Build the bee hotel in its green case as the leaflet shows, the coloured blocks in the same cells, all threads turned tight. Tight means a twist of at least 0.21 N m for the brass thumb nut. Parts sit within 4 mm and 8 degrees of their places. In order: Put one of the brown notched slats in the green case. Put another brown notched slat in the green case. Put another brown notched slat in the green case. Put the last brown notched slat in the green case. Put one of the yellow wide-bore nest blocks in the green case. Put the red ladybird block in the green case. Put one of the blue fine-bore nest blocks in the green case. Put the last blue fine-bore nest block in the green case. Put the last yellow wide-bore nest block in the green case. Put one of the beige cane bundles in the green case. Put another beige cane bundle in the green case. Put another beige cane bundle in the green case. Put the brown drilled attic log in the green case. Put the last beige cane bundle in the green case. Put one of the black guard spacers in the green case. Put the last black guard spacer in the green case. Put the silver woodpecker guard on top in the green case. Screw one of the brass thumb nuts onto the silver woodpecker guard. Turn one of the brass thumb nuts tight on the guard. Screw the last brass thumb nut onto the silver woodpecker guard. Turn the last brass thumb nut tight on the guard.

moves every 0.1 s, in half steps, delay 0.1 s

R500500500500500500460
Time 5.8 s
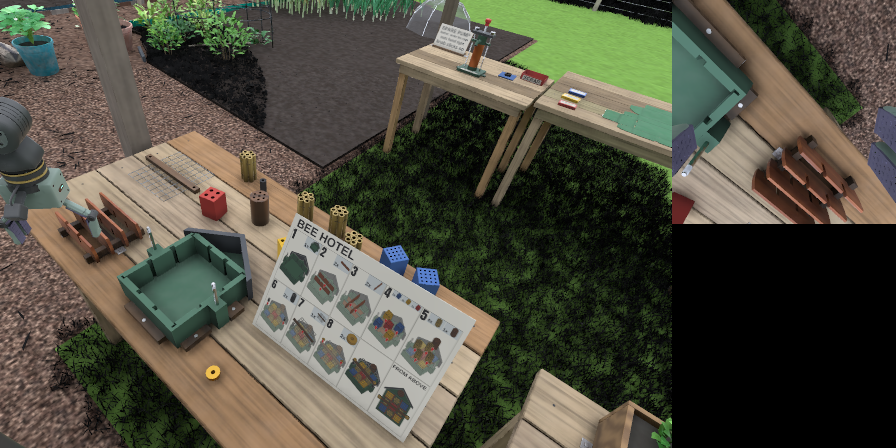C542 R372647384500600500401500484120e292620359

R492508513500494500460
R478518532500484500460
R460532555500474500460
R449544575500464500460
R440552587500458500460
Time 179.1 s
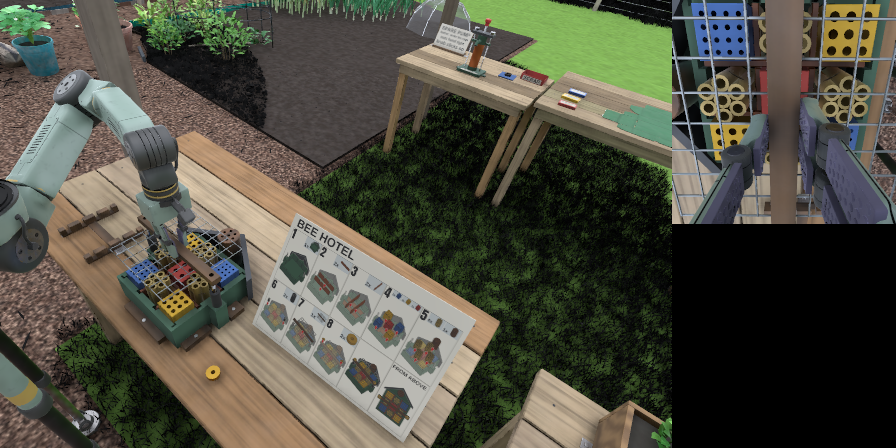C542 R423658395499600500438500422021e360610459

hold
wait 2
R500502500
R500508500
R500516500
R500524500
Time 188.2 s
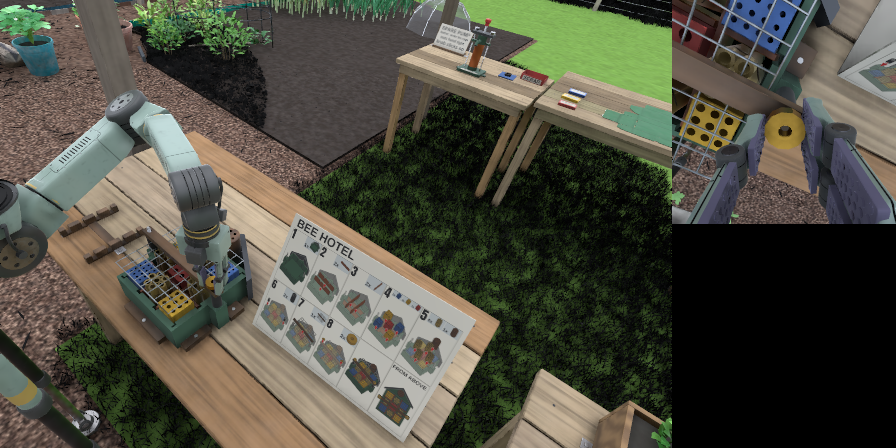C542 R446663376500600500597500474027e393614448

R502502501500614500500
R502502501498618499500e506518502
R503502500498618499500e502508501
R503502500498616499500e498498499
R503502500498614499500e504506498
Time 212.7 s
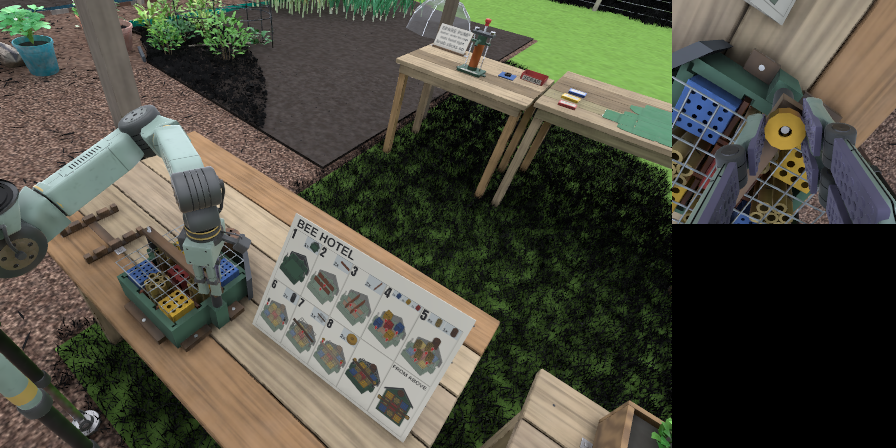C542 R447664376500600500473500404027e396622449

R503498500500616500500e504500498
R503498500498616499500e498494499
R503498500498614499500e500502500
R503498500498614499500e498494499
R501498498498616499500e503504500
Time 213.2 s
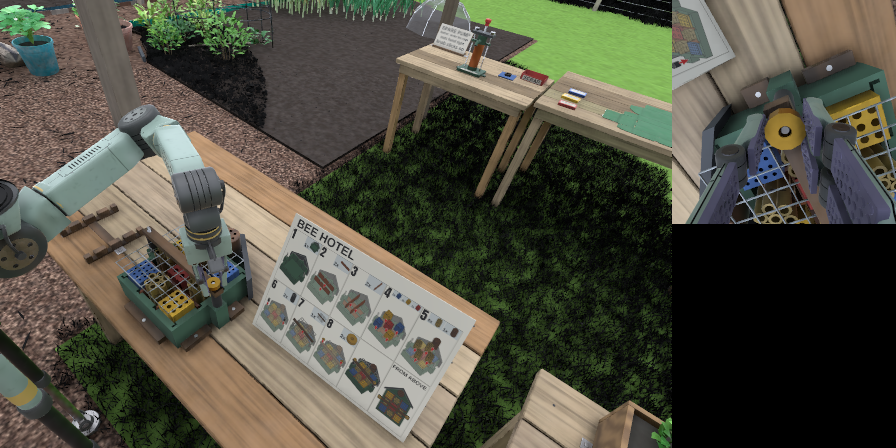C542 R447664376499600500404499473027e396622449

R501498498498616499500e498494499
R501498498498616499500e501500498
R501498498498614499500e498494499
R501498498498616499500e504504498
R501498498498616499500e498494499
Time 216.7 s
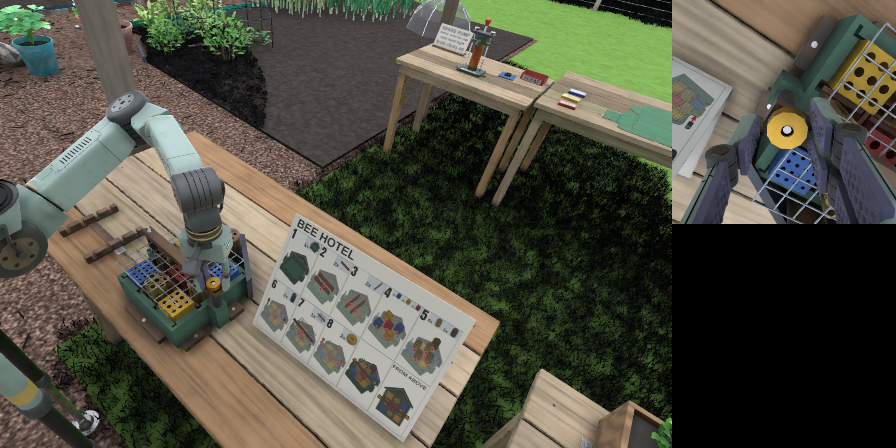C542 R447664376500600500400500502037e393613447

R499500502500388500500e496492499
R499500502500390500500e500502500
R499500502500390500500e500502500
R500500500500390500500e502506501
R500500500500388500500e500498500
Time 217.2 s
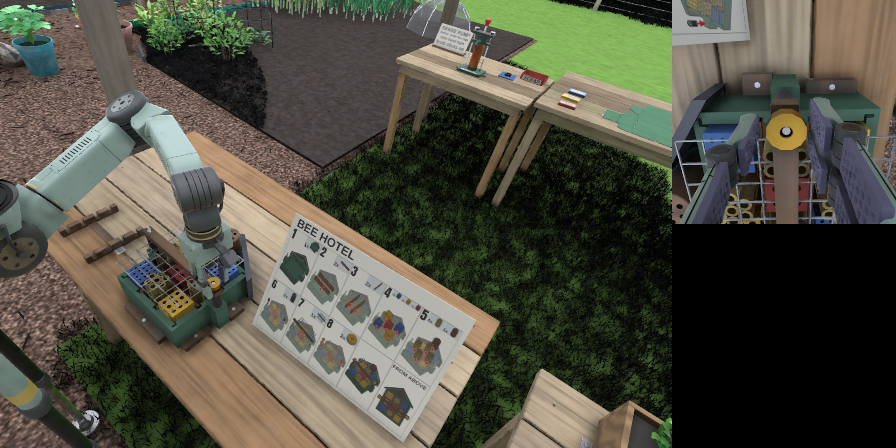C542 R447664376500600500453500412037e393614448

R497500500500394500500e500500500
R497500500500424500500
R500500500500468500500
hold
hold
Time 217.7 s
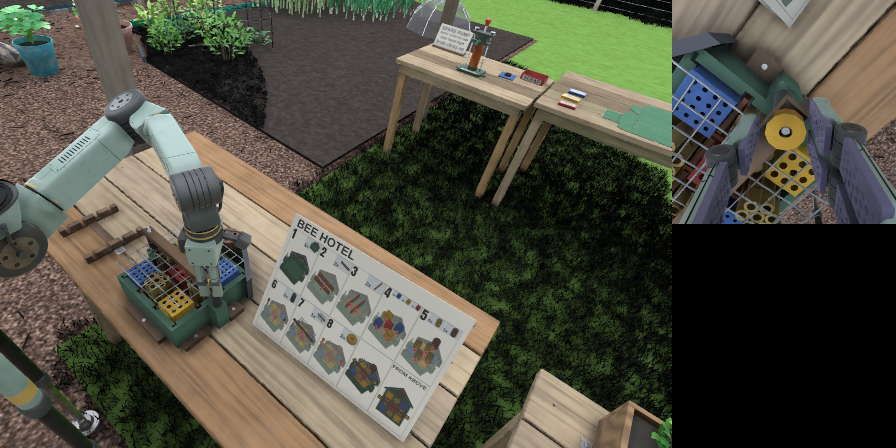C542 R447664376500600500504500400037e392613448

R500500500499500502484
hold
hold
hold
hold
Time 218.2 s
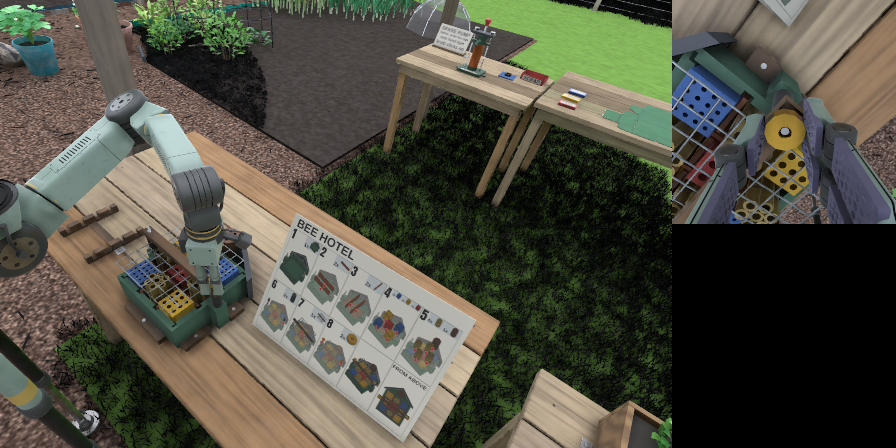C542 R447664376499600499505499400028e392613448

hold
R500500500500504500493
R500500500500532500504
R498502499500568500500
R498502499500592500500
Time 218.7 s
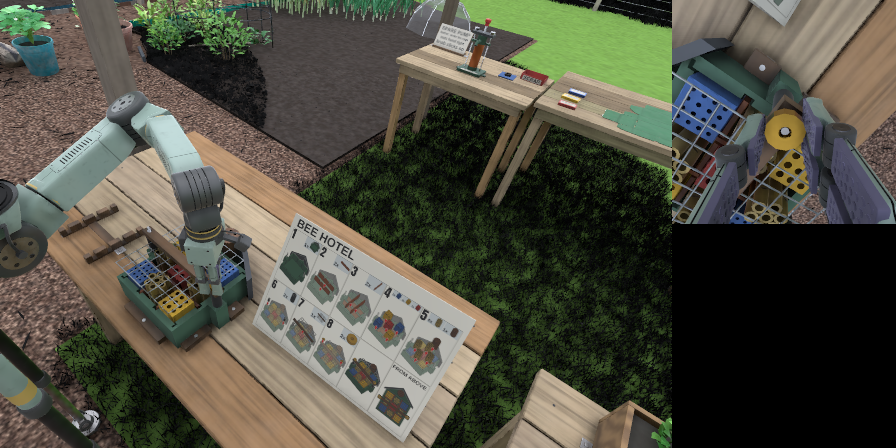C542 R447664376499600500481499402028e394616448

R500502500500598500500
R500502500500600500500
R500502500500600500500e507514500
R500502500500598500500
R500502500500600500500e497494500
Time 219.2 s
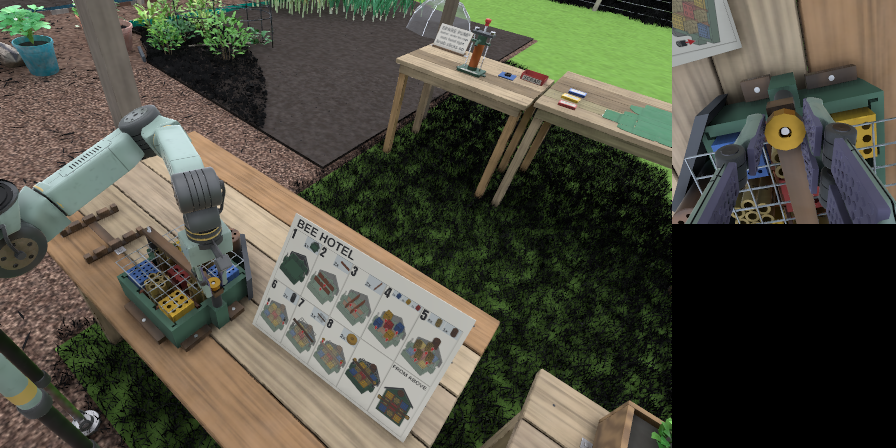C542 R447664376499600500417500444028e397622448

R500502500499600502500
R500502500499596502500e496492499
R500502500500572500500e493486500
R500502500500546500500
R500502500500526500500
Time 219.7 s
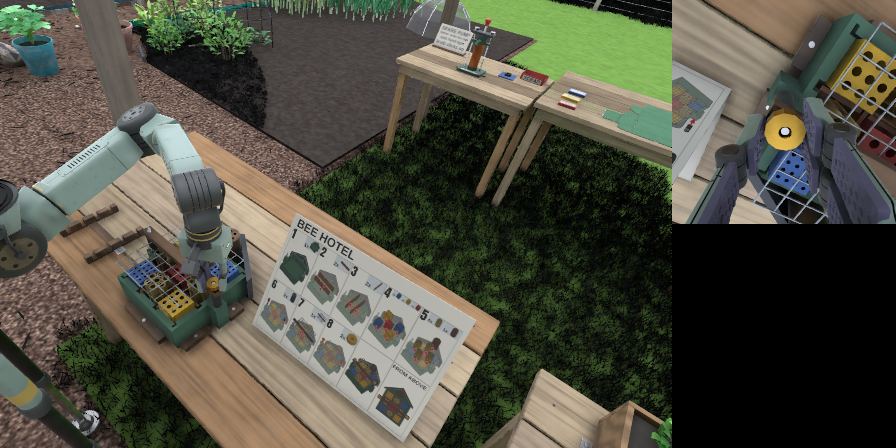C542 R447664376499600500401499517028e396621448

R500502500500520500500
R500502500500520500500
R500502500500522500500
R500502500500532500500
R500502500499548502500e496490499
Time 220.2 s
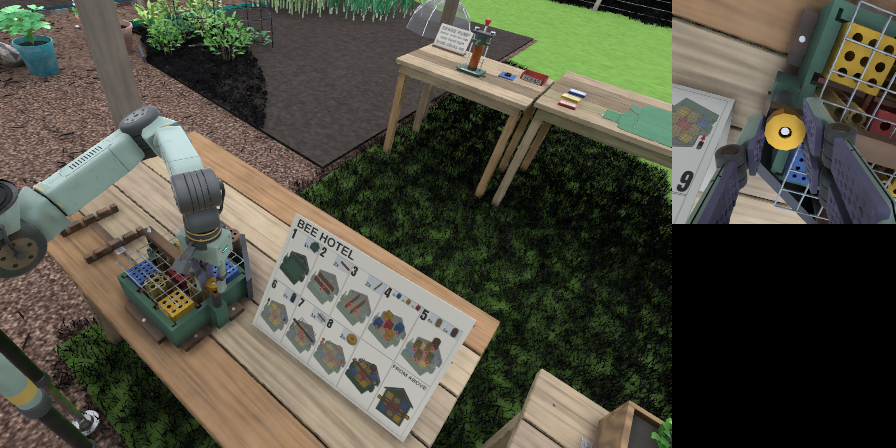C542 R447664376499600500407499537028e397622448

R500502500497558500500
R501502498498560499500e500502500
R501502498500560500500e503502500
R501502498500560500500e496488499
R501502498500562500500
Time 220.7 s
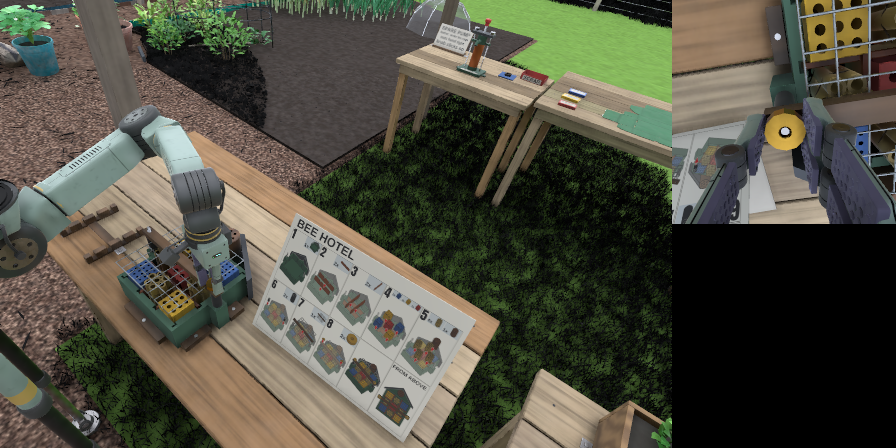C542 R447664376499600500442499581028e397621448

R501502498498560499500
R501502498498548499500
R500500500500490500500
hold
hold
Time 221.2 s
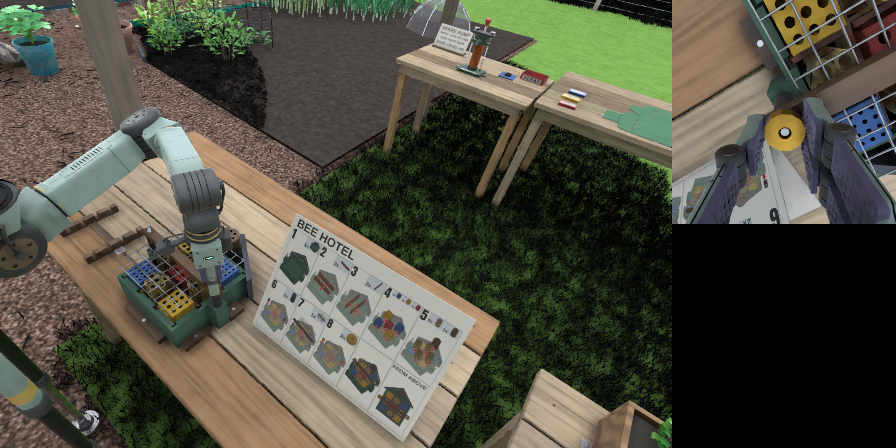C542 R446664376499600500457500590027e397622448

hold
hold
R503500500500500500490
hold
R503500500500502500500
R500500500501512498500
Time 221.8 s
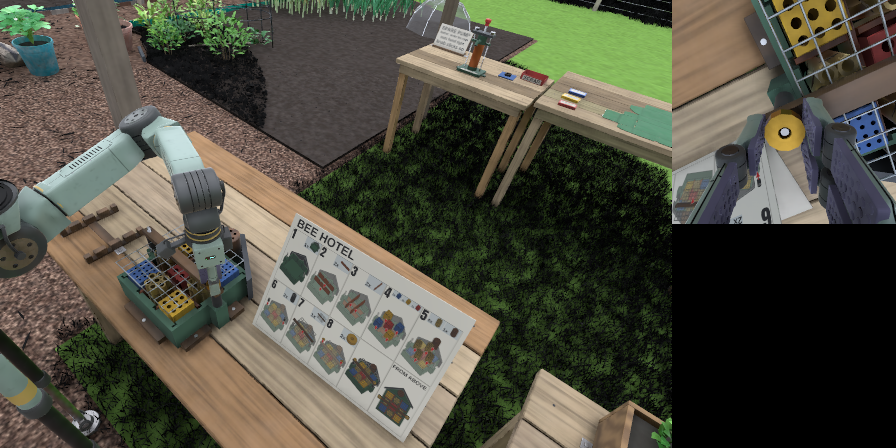C542 R446664376499600500457499590027e397622448

R500500500500524497500
R500500500500532497500e494492501
R500500500501532498500e490480500
R502500501501522498500e491480498
R503500500500510500500
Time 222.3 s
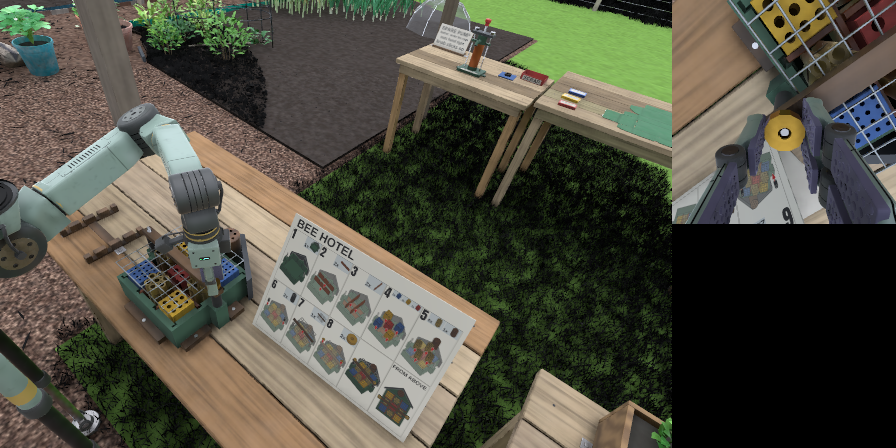C542 R446665376500600501478499598027e396620448

hold
hold
R502500501500512500500
R502500501500522500500
R502500501498528499500
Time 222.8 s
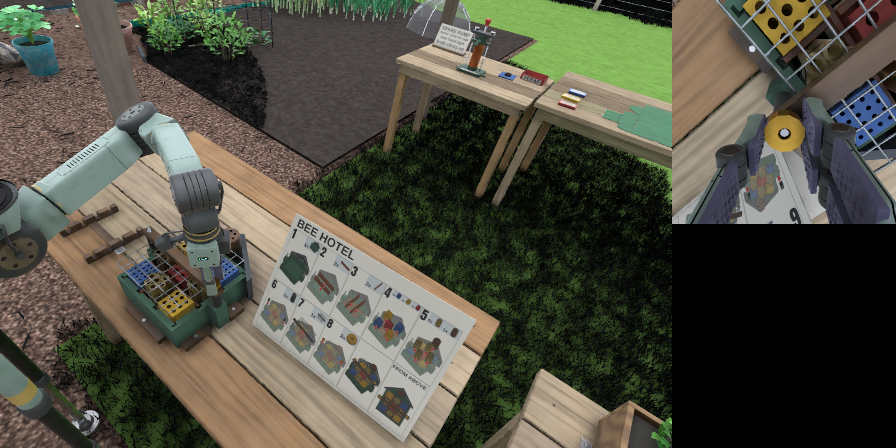C542 R446665376499600500483499599027e396620448

R502500501500526497500
R503500500501518498500
hold
hold
R500500500500500500500
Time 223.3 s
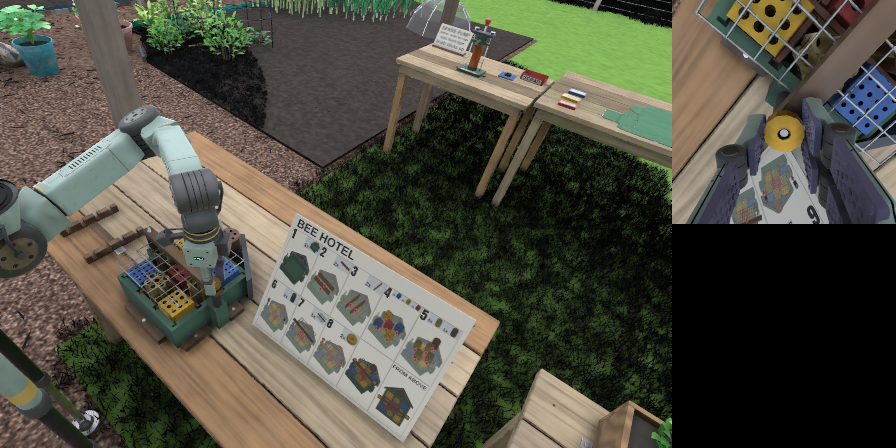C542 R446665376500600501497499600027e397622449

hold
hold
hold
R500500500500500500525
hold
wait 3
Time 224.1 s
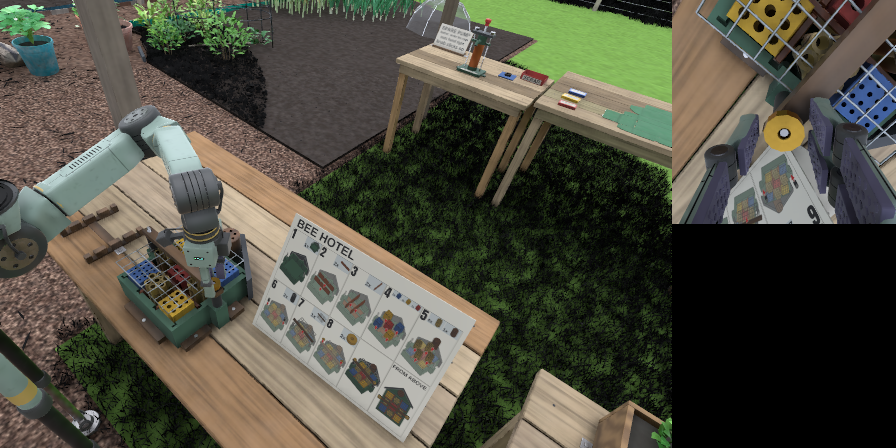C542 R446664376500600501497499600046e397622449

hold
R500498500
R502478501
R505450504500496500500
R516446525498468499500
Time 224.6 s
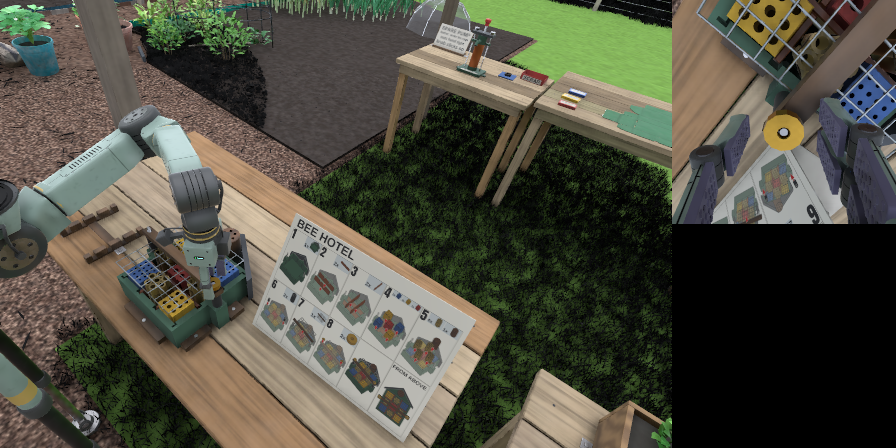C542 R446662376499600500497499600052e396620448

R531462551501434498500
R543478576500410500500
R548486579500404500500
R548490582500400500500
R548492582501400498500
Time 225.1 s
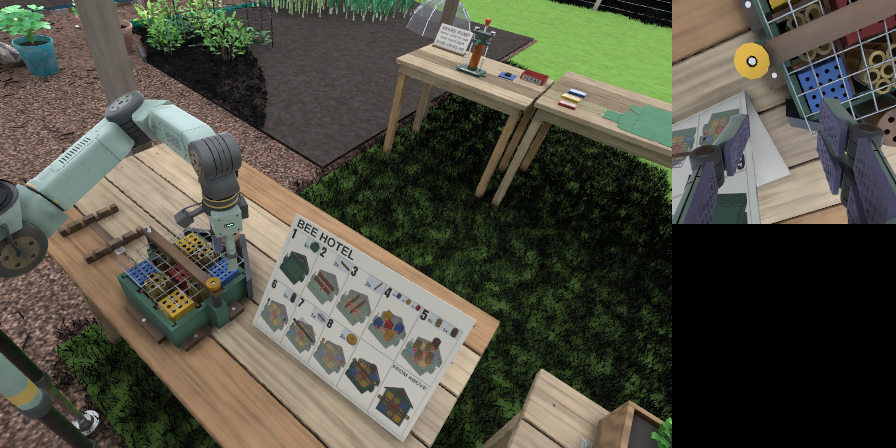C542 R456654392499600500436500577052e389612449

R548494579501402498500
R548494582501398498500
R549496580501400498500
R549498580501402498500e510504497
R548500582501400498500e515510497
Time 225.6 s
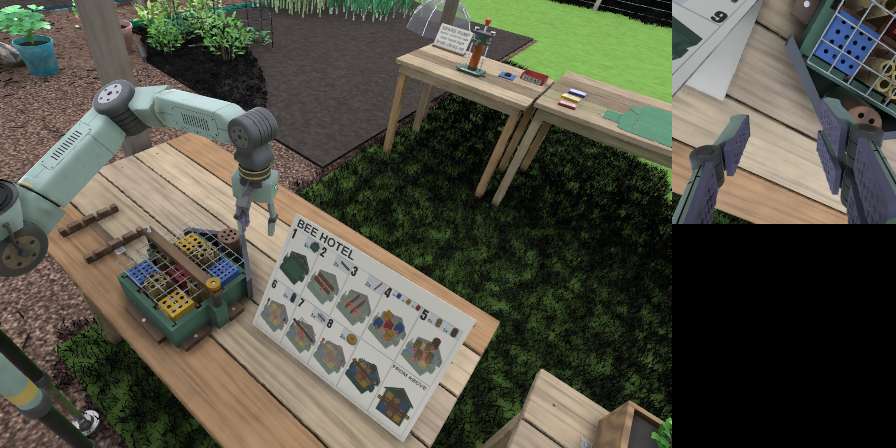C542 R467652410500600500400500508052e387608448

R547506581501400498500
R547512581501400498500
R547518576501402498500
R545532572501410498500
R539544565501422498500
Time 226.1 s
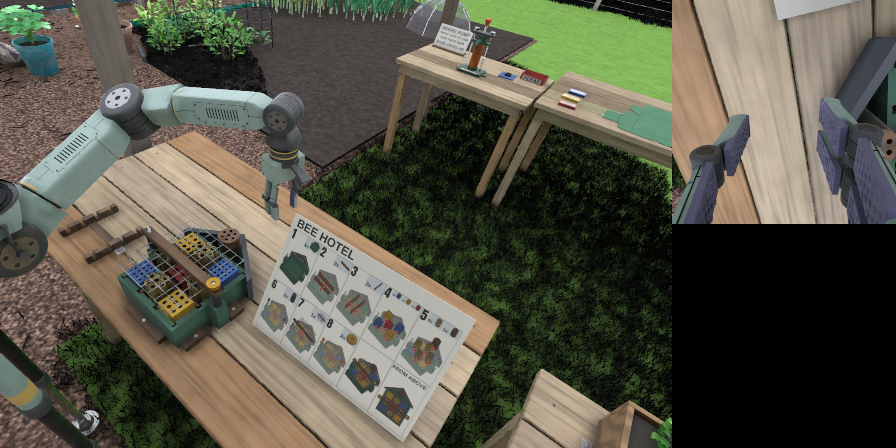C542 R479654431500600500431500427052e392610446

R527550543501446498500
R515548524501470498500
R507534508500488500500
R502514501
hold
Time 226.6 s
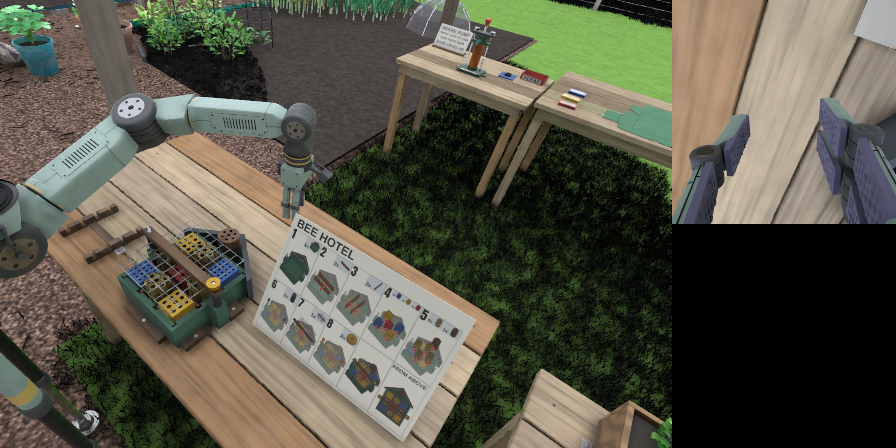C542 R485665442500600500469500405052e396615446

hold
R500500500
hold
R497500500 B500499500
B500498500
R496500502 B501497501
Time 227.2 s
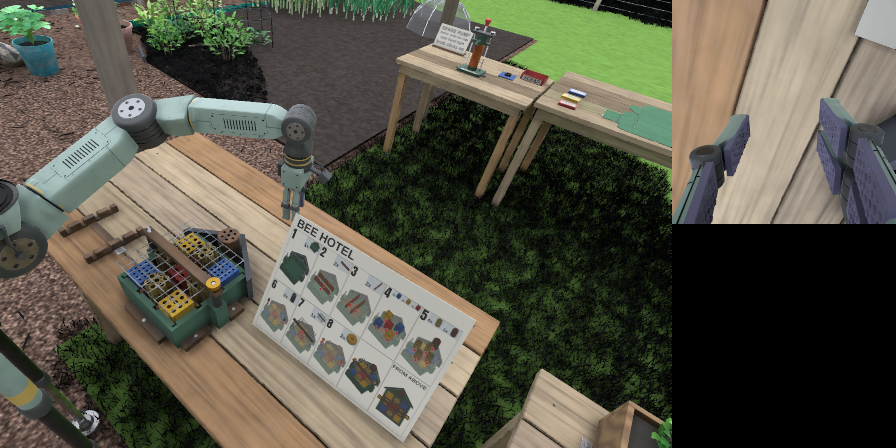C542 R485665441500600500468500405052e395615446

R496500502 B501496501
R493500502 B501496501
R492500501 B501495501
R490500503 B501494501
R489500504 B501493502
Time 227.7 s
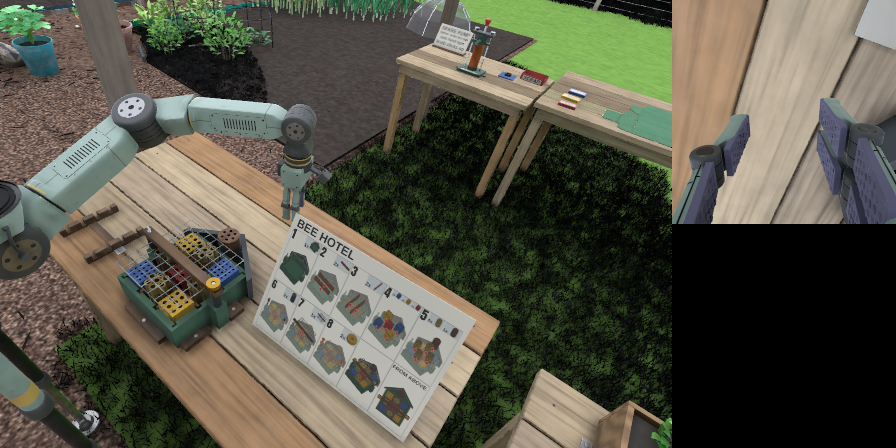C542 R485665441500600500469500405052e395614447

R489500504500502500500 B501492502
R486500505 B502491502
R486500505 B502490502
R486502505 B502490502
R485500506 B502490502
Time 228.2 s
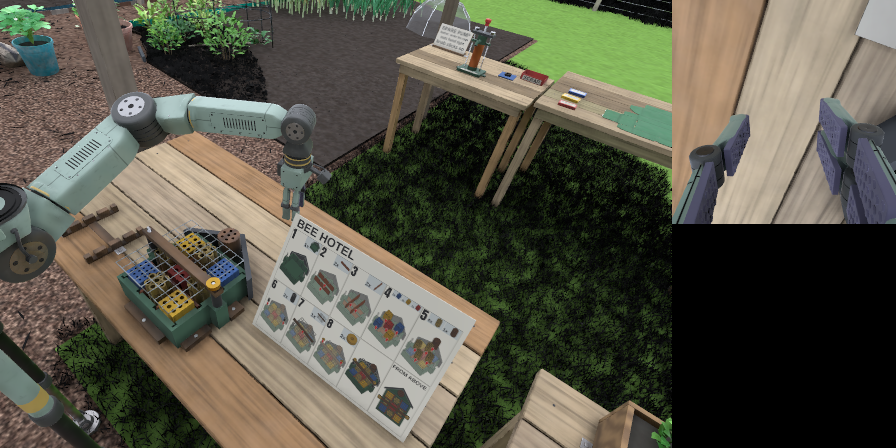C542 R485665442500600500468500405052e395614447

R484500505 B502489502
R482500506500502500500 B502488502
R481500505 B502487503
R481498505 B502487503
R478498508 B503486503
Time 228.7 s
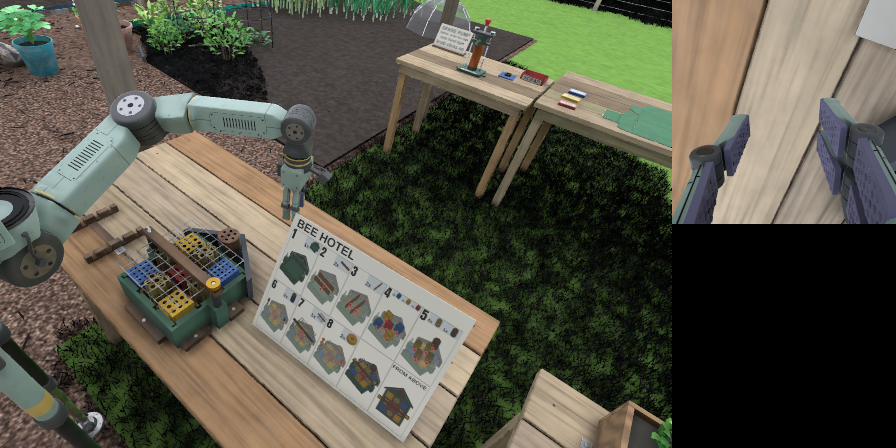C542 R485665441500600500468500405052e395613447

R478500508 B503485503
R478502508502502501500 B503485503
R477502507 B503484503
R477500507500502500500 B503484503
R477500507 B503484503
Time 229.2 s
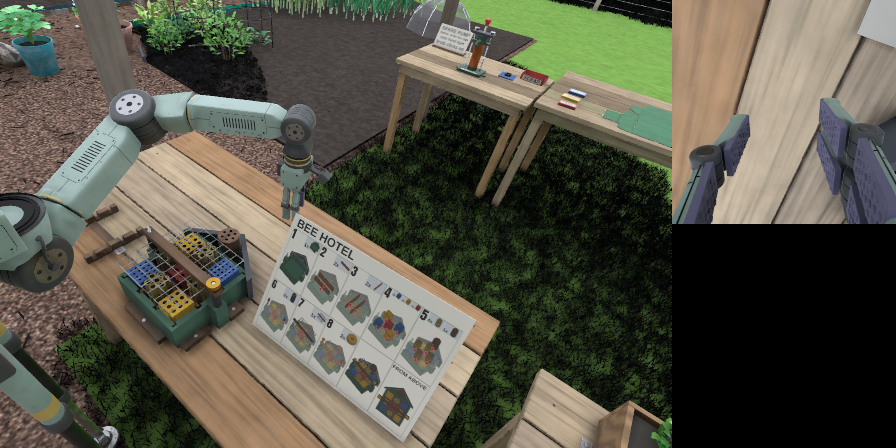C542 R485665442500600501468501405052e395612446

R475500508 B503484504
R475500508499502502500 B503483504
R474500510 B503482504
R475500508500502500500 B503482503
R474500510 B503483503
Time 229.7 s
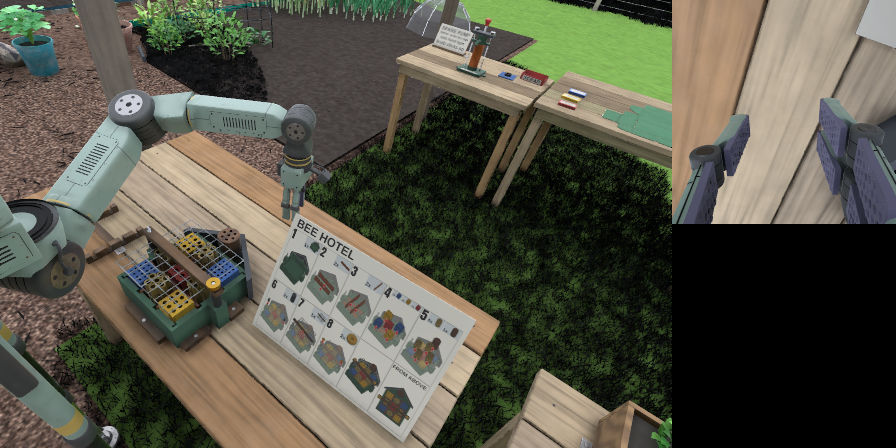C542 R485665442500600500468500405052e395612445

R474500509 B503482504
R475500508500502500500 B503482504
R472500508 B504481504
R474500509 B504482504
R472500511499502502500 B504482504
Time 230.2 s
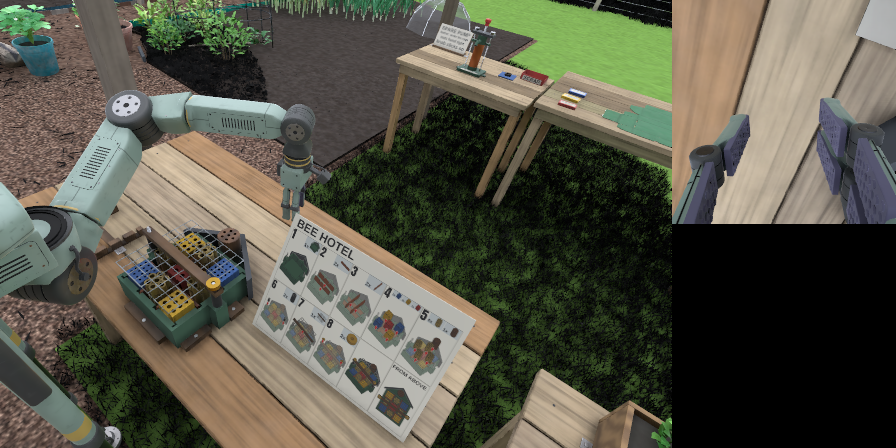C542 R485665442501600501469501405052e394611443

R474500509 B503482504
R475500507 B503482503
R474500509 B503482503
R475500507500502500500 B503483503
R474500509 B503483504
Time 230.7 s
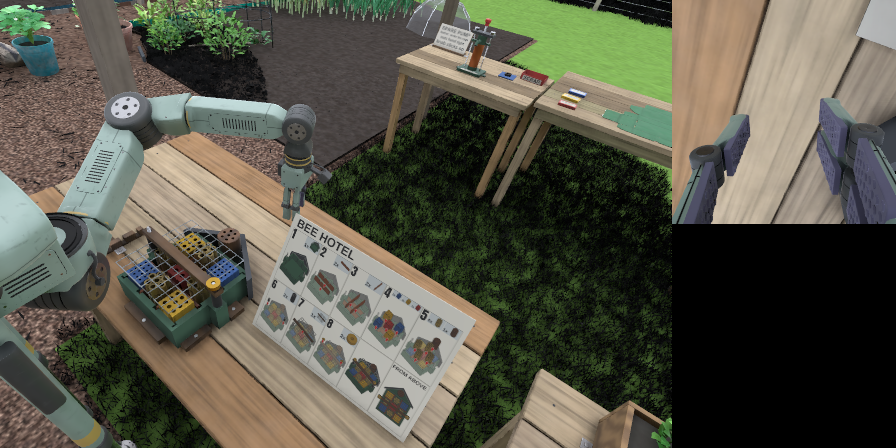C542 R485665442500600500469500405052e395611441

R474500509 B503483504
R474500509 B503483504
R478502507500502500500 B503484503
R478500507 B503484503
R478500507 B503484503
